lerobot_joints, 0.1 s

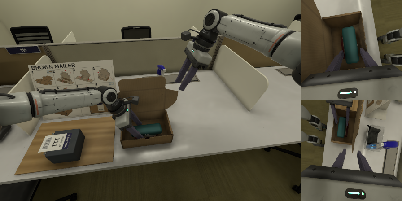R joints 93 29 -92 51 109 -85 -69, 616 -205 995, 0 31 -95, 100 0 0, 45. L joints 81 17 -110 70 108 -48 -45, 523 -4 808, 0 -40 -92, -100 0 0, 68. Torso joints 395. Base. Camera 151 -11 1367, 71 -9 -70, -13 -99 0
{"right_j1.pos": 93.1, "right_j2.pos": 29.4, "right_j3.pos": -92.1, "right_j4.pos": 50.9, "right_j5.pos": 109.2, "right_j6.pos": -84.6, "right_j7.pos": -69.4, "right_grip.pos": 35, "left_j1.pos": 81.3, "left_j2.pos": 16.5, "left_j3.pos": -110.0, "left_j4.pos": 69.5, "left_j5.pos": 108.2, "left_j6.pos": -48.1, "left_j7.pos": -45.4, "left_grip.pos": 53, "t1.pos": 395.1, "forward.pos": 0.0, "left.pos": 0.0, "turn_left.pos": 0.0}

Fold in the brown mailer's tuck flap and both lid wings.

{"right_j1.pos": 90.3, "right_j2.pos": 25.6, "right_j3.pos": -91.9, "right_j4.pos": 45.3, "right_j5.pos": 108.7, "right_j6.pos": -83.8, "right_j7.pos": -71.5, "right_grip.pos": 35, "left_j1.pos": 87.4, "left_j2.pos": 19.5, "left_j3.pos": -109.1, "left_j4.pos": 76.4, "left_j5.pos": 108.7, "left_j6.pos": -49.8, "left_j7.pos": -38.1, "left_grip.pos": 46, "t1.pos": 393.3, "forward.pos": 0.0, "left.pos": 0.0, "turn_left.pos": 0.0}
